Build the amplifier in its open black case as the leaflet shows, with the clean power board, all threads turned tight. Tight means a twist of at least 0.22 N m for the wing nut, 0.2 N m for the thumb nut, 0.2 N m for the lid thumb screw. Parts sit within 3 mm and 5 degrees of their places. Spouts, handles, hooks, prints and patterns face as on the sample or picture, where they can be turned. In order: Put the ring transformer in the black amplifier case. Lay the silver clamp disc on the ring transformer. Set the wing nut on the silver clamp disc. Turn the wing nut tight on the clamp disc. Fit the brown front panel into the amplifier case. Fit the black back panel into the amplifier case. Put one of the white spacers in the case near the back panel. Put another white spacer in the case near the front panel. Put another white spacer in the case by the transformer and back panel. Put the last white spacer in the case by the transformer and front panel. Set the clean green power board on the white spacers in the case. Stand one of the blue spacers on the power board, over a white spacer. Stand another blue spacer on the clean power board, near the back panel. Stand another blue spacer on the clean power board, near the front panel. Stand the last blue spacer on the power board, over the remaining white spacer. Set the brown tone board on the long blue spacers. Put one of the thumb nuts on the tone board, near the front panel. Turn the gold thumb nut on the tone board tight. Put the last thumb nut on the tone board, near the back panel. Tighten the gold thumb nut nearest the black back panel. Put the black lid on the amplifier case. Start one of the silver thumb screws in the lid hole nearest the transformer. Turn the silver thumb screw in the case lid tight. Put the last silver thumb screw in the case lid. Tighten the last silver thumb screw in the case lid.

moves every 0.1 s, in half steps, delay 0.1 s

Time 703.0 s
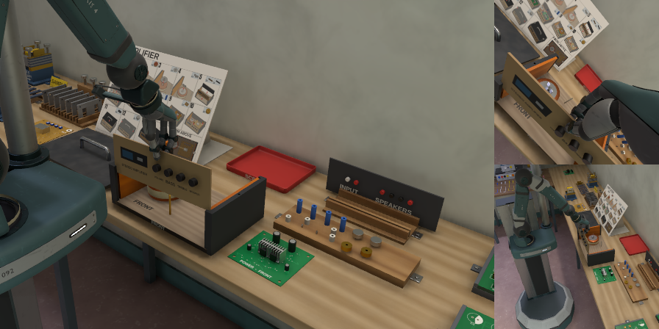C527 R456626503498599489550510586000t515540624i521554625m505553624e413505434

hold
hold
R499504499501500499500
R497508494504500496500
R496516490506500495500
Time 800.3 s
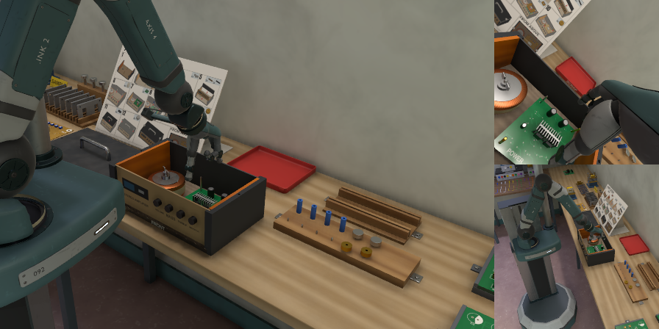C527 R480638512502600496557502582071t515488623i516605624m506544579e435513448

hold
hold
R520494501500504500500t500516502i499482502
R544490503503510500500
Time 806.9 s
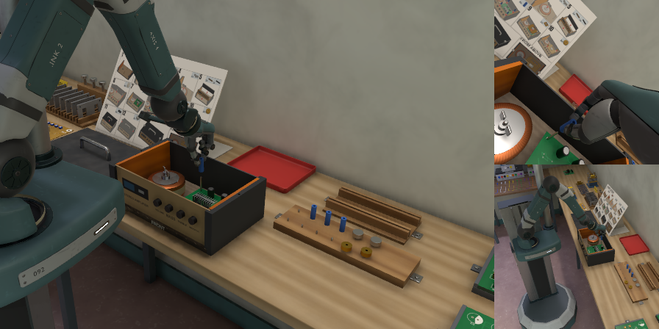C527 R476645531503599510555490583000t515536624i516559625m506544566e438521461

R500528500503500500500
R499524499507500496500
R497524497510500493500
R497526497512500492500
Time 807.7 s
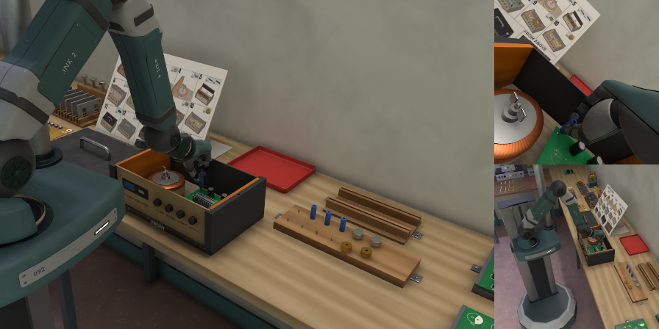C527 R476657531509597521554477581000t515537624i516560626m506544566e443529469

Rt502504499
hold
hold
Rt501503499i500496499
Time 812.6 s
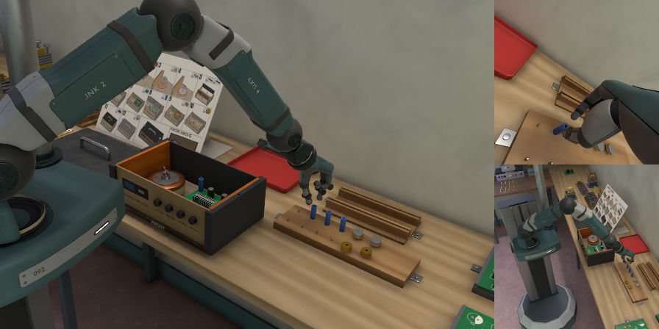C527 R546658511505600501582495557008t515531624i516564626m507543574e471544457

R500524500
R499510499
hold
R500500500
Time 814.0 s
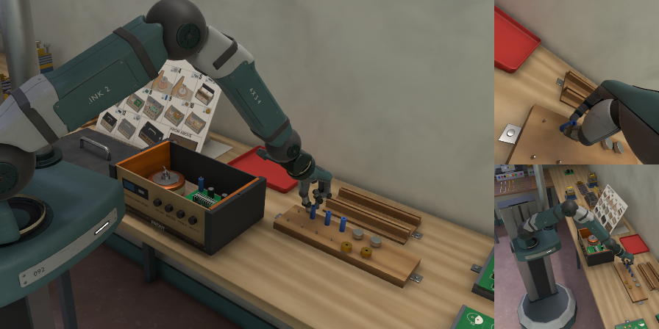C527 R546661511505600502582495557002t515534624i516558625m507544572e472545457

R494444500500498500500m500500497
R483428499m500500497
R463420502500496500500
R443422501500494500500t500506498m500501498
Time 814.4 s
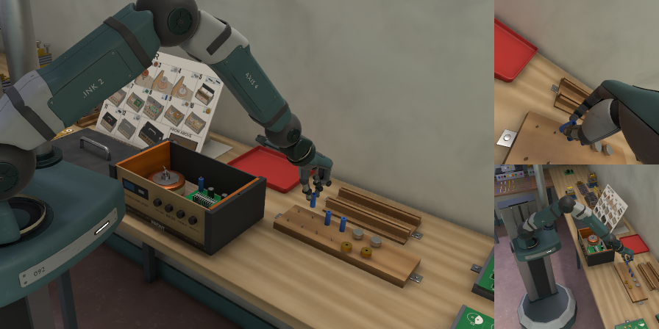C527 R544648511505600502581495558001t515535625i516558626m507544568e465535454

R429428500500492500500
R421440503500490500500
R411464504500488500500
R401486505499488501500
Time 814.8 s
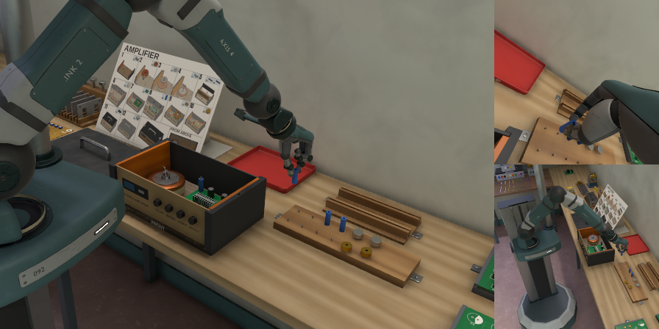C527 R529634512506600502577494563002t515535624i516558626m507545567e453522450

R398496505499486501500
R401502505499486501500
R412522505500488500500
R433542505500490500500
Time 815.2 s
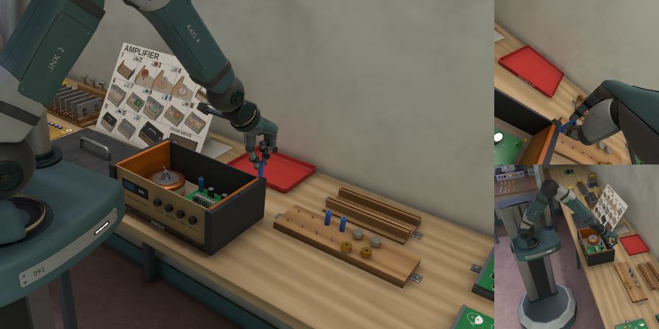C527 R508634512506600502571494570002t515535624i516558626m507545567e444517449

R462546503
R484536504
R496518501
R499506501
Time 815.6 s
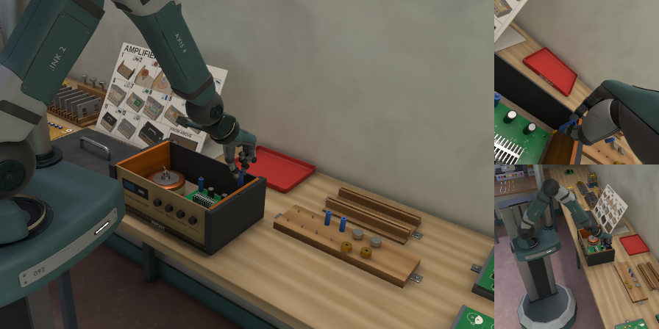C527 R501642513505600503568494573002t515535624i516558626m507545567e446519452

R500500500500500500500
R500500500
R500502500
R500510503t502505499
R501520504
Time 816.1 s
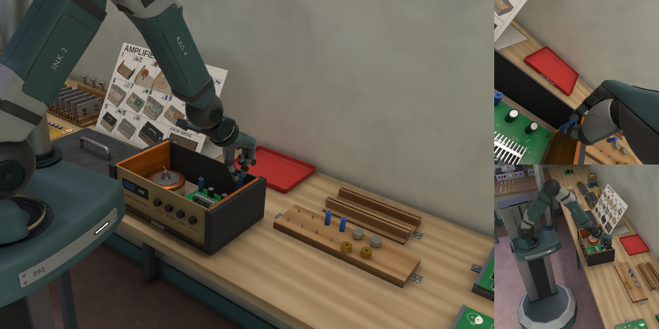C527 R501643513505600503568494573002t515535624i516558626m507545567e446520453

R503524503
R500522500501500499500
R497518497506500495500
R496518496510502490500
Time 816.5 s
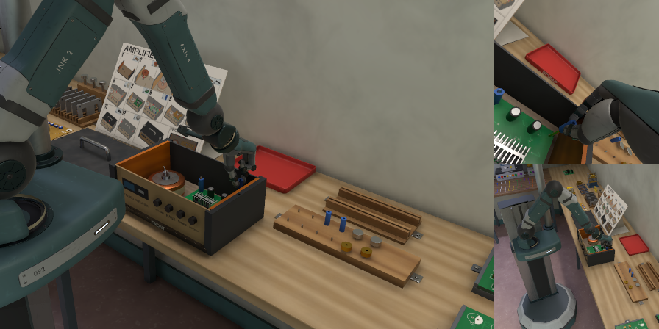C527 R501648514506600504568493573002t516535625i516558626m507545567e449522455

R497518497513502488500
R497516497513500488500
R497522497510500490500
R499530499507500493500
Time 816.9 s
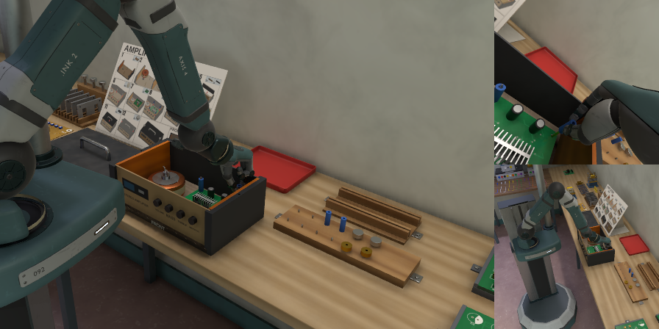C527 R501651513514598512567481571002t516535625i516558626m507545567e451526458

R500534500504500496500
R500530500
R500518500
hold
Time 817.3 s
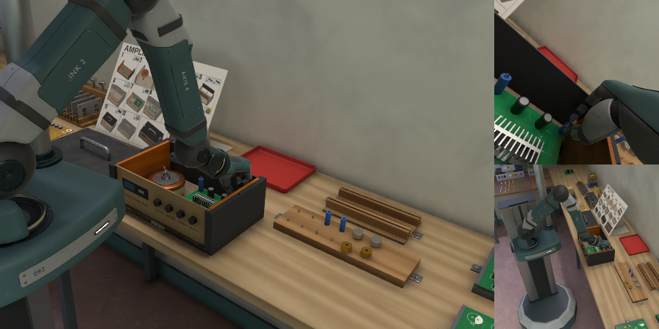C527 R501658513517597515567478571002t516535624i516558626m507545567e455530461

hold
hold
Rt500504499i501495498
Rt500501500i500498500
Rt500499500i500501500
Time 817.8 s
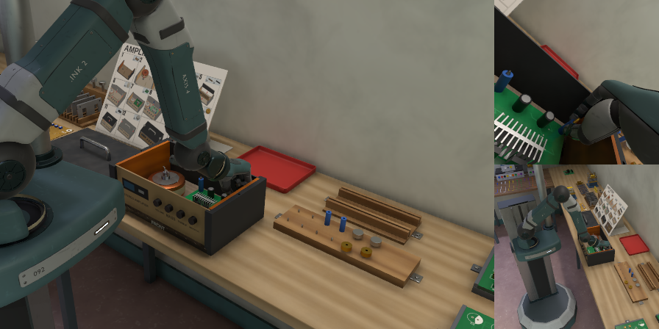C527 R501658513517597515567478571002t516535624i516558626m507545567e455530461

Rt500497500i499503500
Rt500495500i499505500
hold
Rt500498500i500503500m500500502
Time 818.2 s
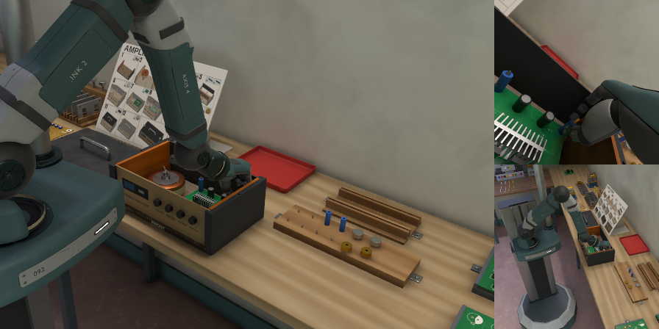C527 R501658513517597515567478571007t516531625i515562626m507545567e455530461

hold
hold
Rm500500502
R500496500
R500478500m500500502
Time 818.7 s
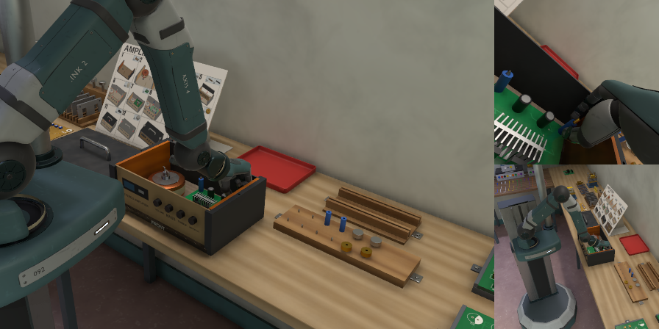C527 R501658513517597515567478571009t516530625i515564626m507545569e454530461

R500456500m499500502
R499428499
R504410499m500500502
R530422497494504503500m500500502
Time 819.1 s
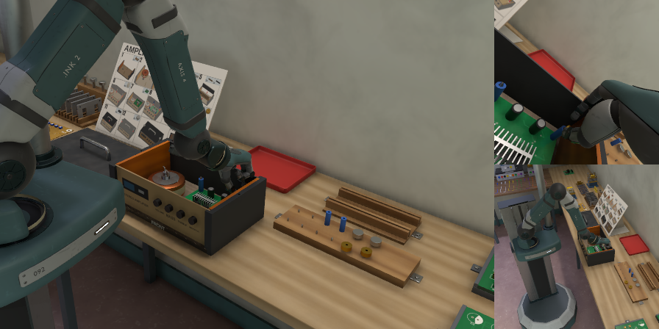C527 R501647513517597515567477571009t516530625i516564626m506544571e448521454

R560448494490508507500
R587474493487510507500
R602492489486510508500m500499501
R608504487484510509500
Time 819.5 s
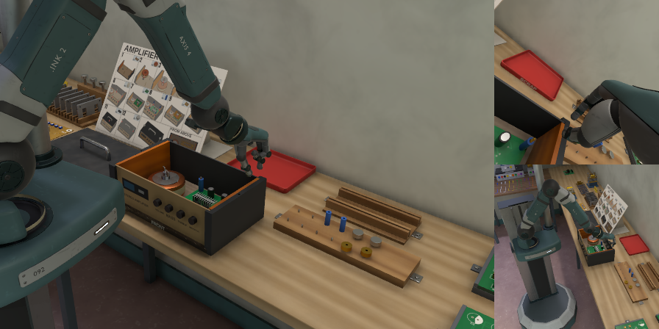C527 R514637512513599507571486569009t516530625i516564626m506544573e450520450

R608512484484508509500
R605526484486508508500
R601538485487506509500
R597544486487506509500
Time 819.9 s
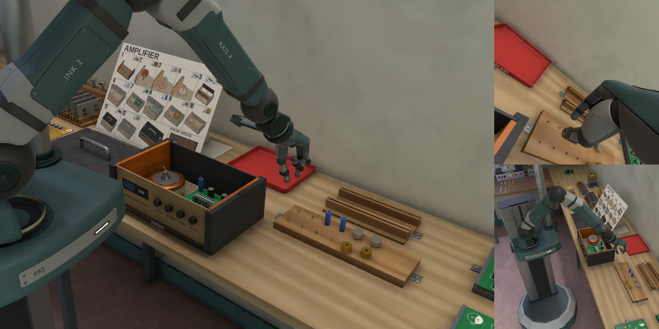C527 R537641508505600495576499565009t516530625i516564626m506543574e463531452

R590544488488504508500
R567534490494504505500
R543522493497502503500
R520508495499500501500
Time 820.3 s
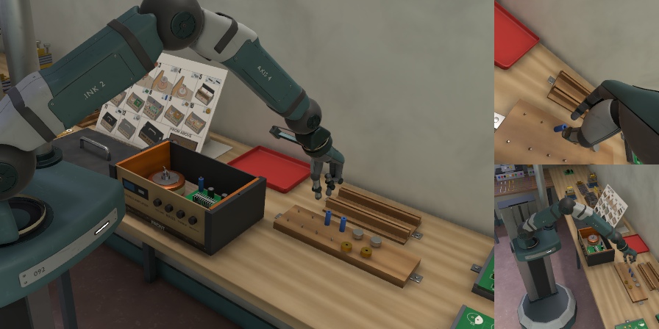C527 R553649506499599488578508562009t516530625i516564626m506543574e473544454

R506502497
R501500499
hold
R500502500
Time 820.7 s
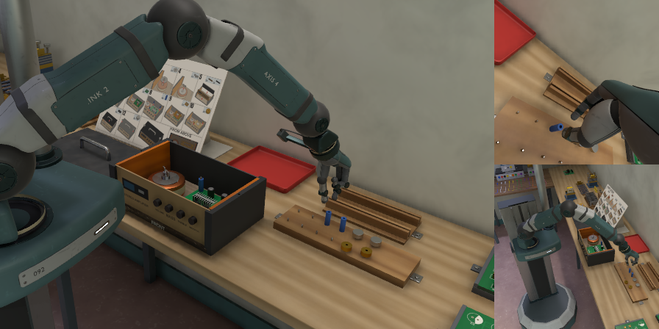C527 R554650506498599487578509562009t516530625i516564626m506543574e473544454

R500512500
R500526497501500499500
R500540497
R499546499
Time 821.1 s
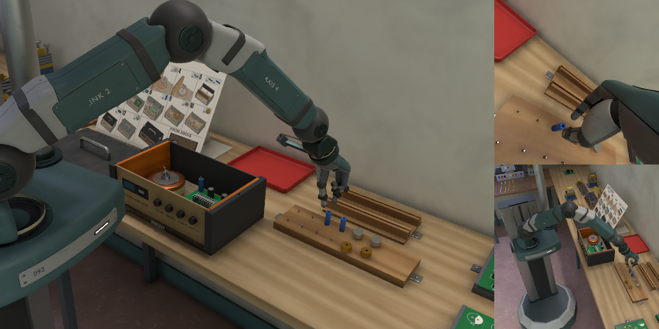C527 R554655505499599488578508562009t516530625i516564626m506543574e475547455

R500538500
R500524500
R500510500
hold
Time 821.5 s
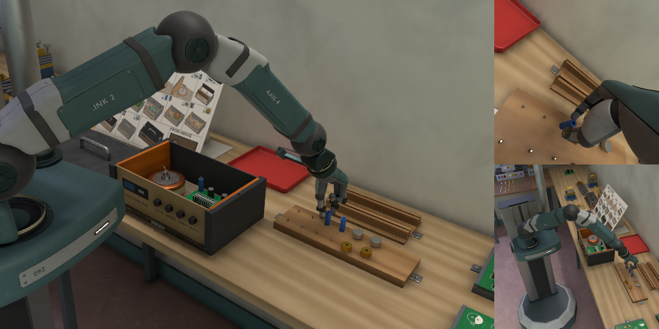C527 R555661505499599488578508562009t516530625i516564626m506543574e476551456

hold
Rt499506500i500493500
hold
Ri501492500
Rt500503500
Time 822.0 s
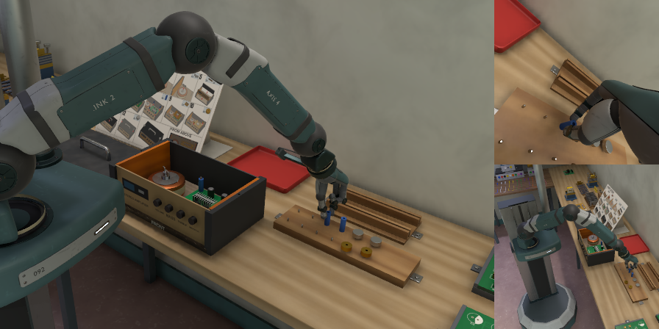C527 R555661506499599488578508562002t515534625i516559627m506543574e476551456

Rt501504499i501493498
Rt501506498i501492497m500500497
R499498499i501493497
R499482499t501507498m500500497
